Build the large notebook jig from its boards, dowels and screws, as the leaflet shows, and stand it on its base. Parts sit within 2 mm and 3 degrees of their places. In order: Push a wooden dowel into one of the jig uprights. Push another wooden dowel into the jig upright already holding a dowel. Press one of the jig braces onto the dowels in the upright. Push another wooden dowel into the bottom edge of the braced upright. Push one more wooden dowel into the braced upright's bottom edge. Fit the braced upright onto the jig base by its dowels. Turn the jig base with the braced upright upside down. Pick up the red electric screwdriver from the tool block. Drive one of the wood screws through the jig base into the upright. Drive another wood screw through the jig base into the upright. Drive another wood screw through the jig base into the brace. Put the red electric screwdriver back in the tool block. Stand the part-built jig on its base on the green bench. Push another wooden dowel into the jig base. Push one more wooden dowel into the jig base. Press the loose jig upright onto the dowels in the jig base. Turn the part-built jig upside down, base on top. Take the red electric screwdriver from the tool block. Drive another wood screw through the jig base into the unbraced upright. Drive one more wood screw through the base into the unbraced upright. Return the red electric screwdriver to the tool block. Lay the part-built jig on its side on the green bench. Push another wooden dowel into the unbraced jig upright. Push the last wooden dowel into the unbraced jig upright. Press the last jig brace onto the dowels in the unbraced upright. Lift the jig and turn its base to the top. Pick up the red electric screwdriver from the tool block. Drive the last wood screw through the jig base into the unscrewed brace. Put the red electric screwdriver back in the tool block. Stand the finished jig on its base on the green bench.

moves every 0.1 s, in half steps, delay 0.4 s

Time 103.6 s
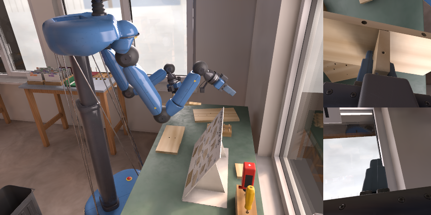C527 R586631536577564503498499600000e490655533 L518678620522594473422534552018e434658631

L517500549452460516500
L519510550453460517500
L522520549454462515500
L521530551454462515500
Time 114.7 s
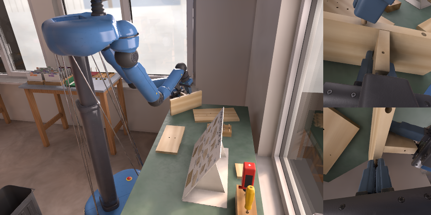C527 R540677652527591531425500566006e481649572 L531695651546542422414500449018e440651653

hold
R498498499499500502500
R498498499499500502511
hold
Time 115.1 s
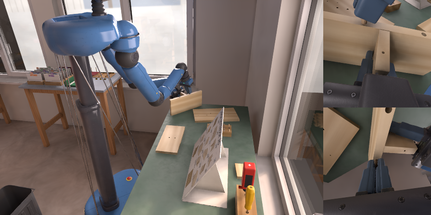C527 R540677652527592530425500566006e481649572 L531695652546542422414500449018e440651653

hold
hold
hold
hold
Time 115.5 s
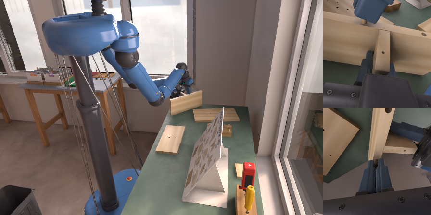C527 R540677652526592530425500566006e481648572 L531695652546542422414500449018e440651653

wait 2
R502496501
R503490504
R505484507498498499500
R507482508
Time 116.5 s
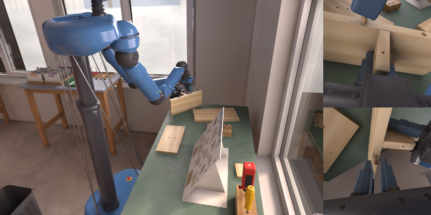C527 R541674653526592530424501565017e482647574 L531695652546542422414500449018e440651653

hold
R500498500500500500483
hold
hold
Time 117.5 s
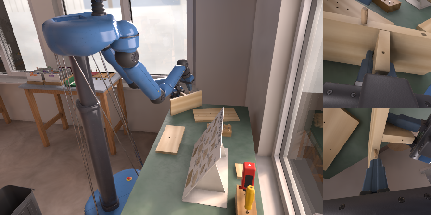C527 R541672654526592529424501565000e483646575 L531695652546542422414500449018e440651653

R498522499
R498530499
R498540499
R498548499
R498554499
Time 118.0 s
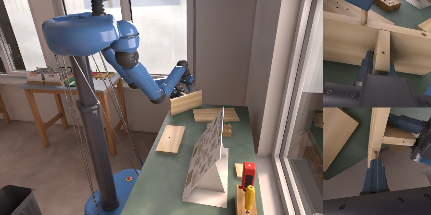C527 R541674654526592530424501565000e483646575 L531695652546542422414500449018e440651653

R498554499
hold
hold
R500548500
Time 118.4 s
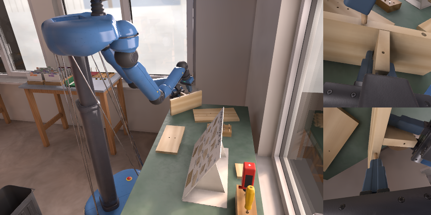C527 R541676654527591531424501565000e482647574 L531695652547542422414500448018e441651653

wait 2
R500554500
R498558499
R498556499
hold
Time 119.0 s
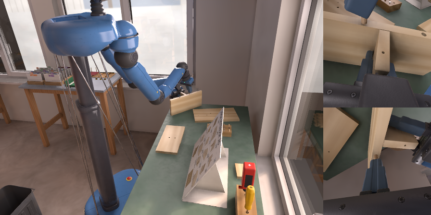C527 R541676654527591531424501565000e482647574 L531695652547542422414500448018e441651653

hold
R498524499
R497496496
R502478492498504504500
R508468484500508500517
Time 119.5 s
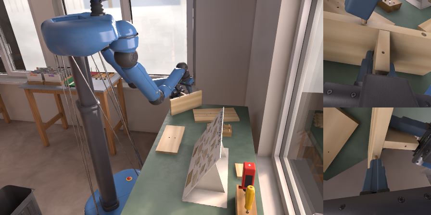C527 R541677654527591531424501565000e482647574 L531695652547542422414500448018e441651654

R519478463500514500500
R534492439500522500500
R546512418500532500500 L500500500
R555524405500538500500
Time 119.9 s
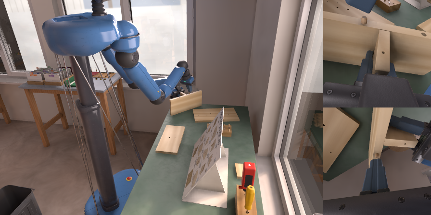C527 R542673652527592529426501567000e483647574 L531695652546542422414500449018e440652653

R559530398499542502500
R558532395499542502500
R557530397500540500500
R557530397500540500500
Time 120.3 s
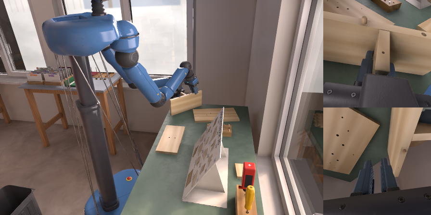C527 R552675635532592522443500582017e484650567 L531695652546542422414500449018e440651653

R557530397500542500500
R555532396499542502500
R555530396499540502500
R555530398500540500500
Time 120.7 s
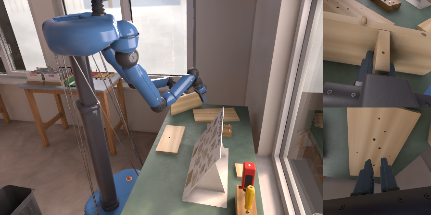C527 R565681612536592511471499596017e485653558 L531695652546542422414500449018e440651653

R552528403498538499500
R545524415498534499500
R534516439500526500500
R520510461500516500500
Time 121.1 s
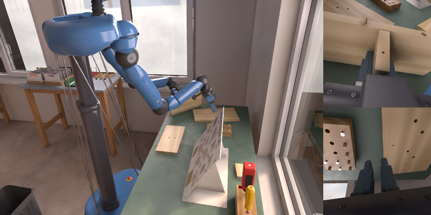C527 R578689589537593500503499600017e488653551 L531695652546542422414500449018e440651653

R507506481
hold
R500500500
hold
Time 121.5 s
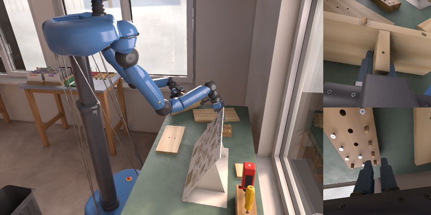C527 R586693574536593492523500597017e492652548 L531695652546542422414500449018e440651653

hold
R502506501
R502512501498500499500
R502520501499500497500
R501528503499500497500
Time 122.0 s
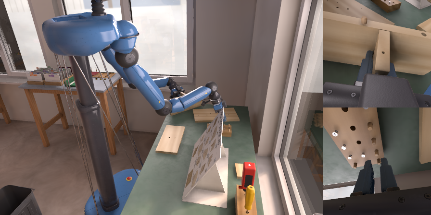C527 R586693574536593492523500597017e492652548 L531695652546542422414500449018e440651653

R499528502
R498524499
R500518500
R500512500
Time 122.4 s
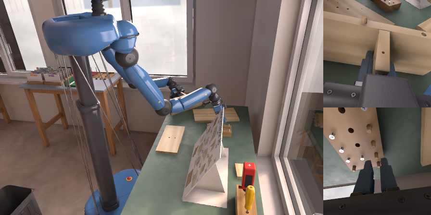C527 R586697574537592491523500597017e491653548 L531695652546542422414500449018e440651653

R500506500
hold
hold
R500498500500500500483
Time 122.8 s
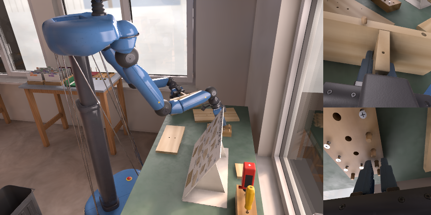C527 R586702574538592491523500597017e491653548 L531695652546542422414500449018e440651653

hold
R500500500
hold
hold
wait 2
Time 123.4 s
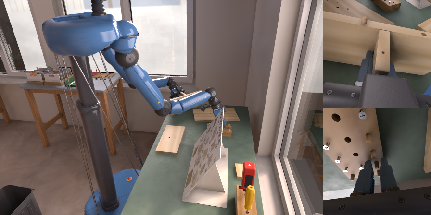C527 R586702574538592491523500597015e491653548 L531695652546542422414500449018e440651653

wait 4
R500494500
R500486500
R496474503
R492464507500496500500
R477460522500488500500
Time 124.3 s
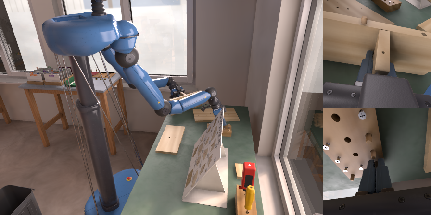C527 R586702574537592491523500597006e491653548 L531696652546542422414500449018e440651653

R461458541500482500500
R445460559500474500500
R431464573500466500500
R424464578500462500500
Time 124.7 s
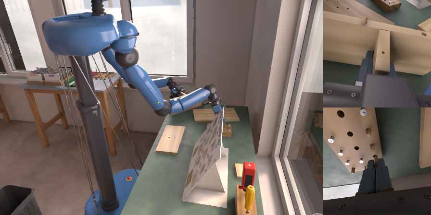C527 R584694576538592493519500598006e490653548 L531696652546542422414500449018e440651653

R423464580500462500500
R423464580500464500500
R423464580502464501500
R423464580502462501500
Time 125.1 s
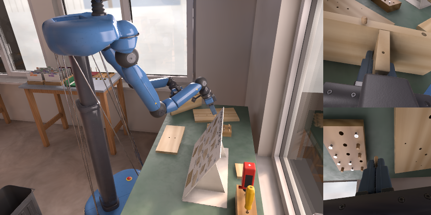C527 R569686591539592502495500600006e482656550 L531696652546542422414500449018e440651653

R423464580499462502500
R422464582499462502500
R422464582502462501500
R422464579502462501500
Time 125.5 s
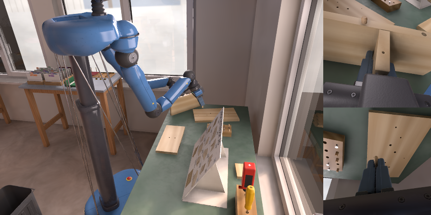C527 R552678609538592513467500594006e476657553 L531696652546542422414500449018e440651653

R422464577500464500500
R431474568500468500500
R443486559502472501500
R462504539502482501500
